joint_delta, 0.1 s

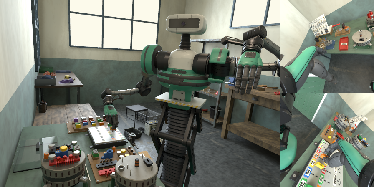R joints -35 19 33 120 75 -80 -75, 247 -325 74, 7 9 -99, 56 82 12, 2, tips 16 40 123, 24 57 125, 7 56 125, -10 43 56, -22 42 51. L joints 71 96 -41 130 88 -79 37, 379 330 439, 0 0 -100, -100 0 0, 96, tips 15 12 123, 21 -106 124, 4 -106 125, -13 -107 122, -28 -104 102. Torso joints 349. Base. Camera 1162 345 554, -86 -46 -22, -49 87 6

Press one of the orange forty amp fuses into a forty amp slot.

R501498495493497505493498t506545469i495475486m497474483r500500500l500500500 B500500500
